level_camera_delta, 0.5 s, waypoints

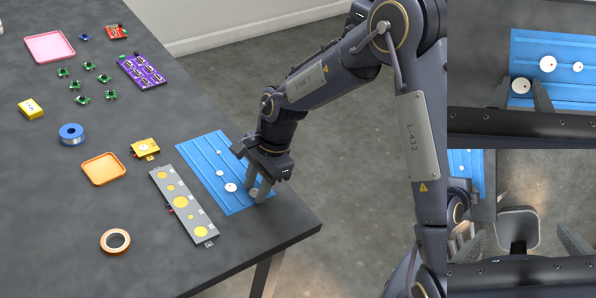R 294 471 744, 0 100 0, 74 0 67, 110. L 127 747 652, -11 99 -7, -52 0 85, 33. Camera 1544, 6 70 72, 100 -8 0

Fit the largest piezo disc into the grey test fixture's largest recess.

R500500499500500500500 L500500500499500501493
